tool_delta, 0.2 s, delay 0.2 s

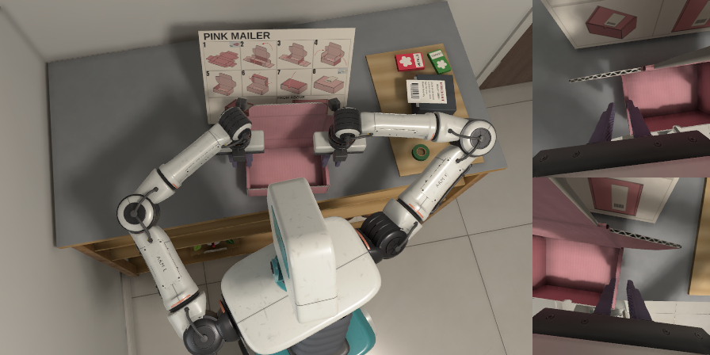R 185 1291 487, -2 100 1, 100 2 5, 26. L -66 1291 486, 2 100 1, 100 -2 4, 30. Base. Camera 1373, 0 95 32, 100 0 0

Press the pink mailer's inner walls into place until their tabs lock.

R500501483498499500501 L475511470502499500499 B500500500
